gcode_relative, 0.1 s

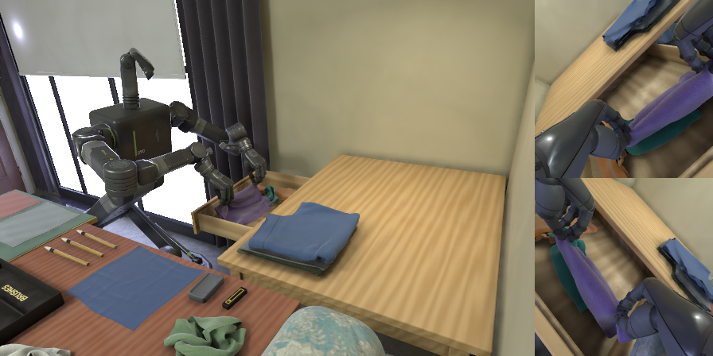R 473 9 777, -7 -2 -100, 96 28 -7, 1, tips 19 38 124, 22 55 127, 9 52 126, -13 47 122, -28 49 109. L 483 208 782, -4 0 -100, -98 17 4, 0, tips 17 -43 122, 21 -58 126, 6 -55 125, -12 -49 122, -27 -51 110. Base. Camera 1313 -963 1413, -50 77 -40, 85 52 -7

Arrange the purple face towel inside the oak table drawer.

T1 G91 G1 X3.4 Y0.2 Z-4.3 A-0.1 B0.5 C0.0 S0.0
T2 G91 G1 X3.3 Y0.3 Z-2.5 A0.0 B0.5 C0.3 S0.0
